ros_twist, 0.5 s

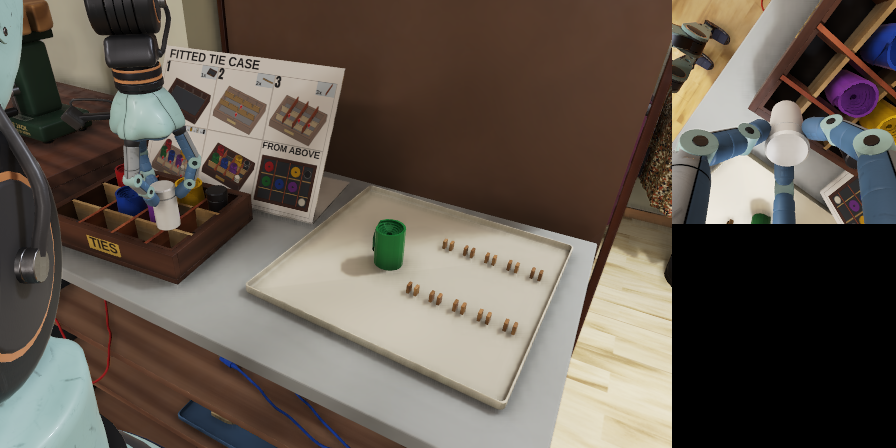R 382 279 137, 0 -1 -100, 98 18 0, 31, tips 0 -21 146, 22 13 146, -21 13 146. Base. Camera -65 -249 488, 75 40 -53, 48 -88 1

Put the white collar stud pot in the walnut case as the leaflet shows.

twist: {linear: {x: -0.001, y: 0.006, z: -0.016}, angular: {x: 0.01, y: 0.00, z: 0.01}}
gripper: {position: 0.017}
thumb: {thumb_x: 0.000, thumb_y: 0.000, thumb_z: 0.000}
index: {index_x: 0.000, index_y: 0.000, index_z: 0.000}
middle: {middle_x: 0.000, middle_y: 0.000, middle_z: 0.000}
cmd_vel: {linear: {x: 0.000, y: 0.000}, angular: {z: 0.000}}
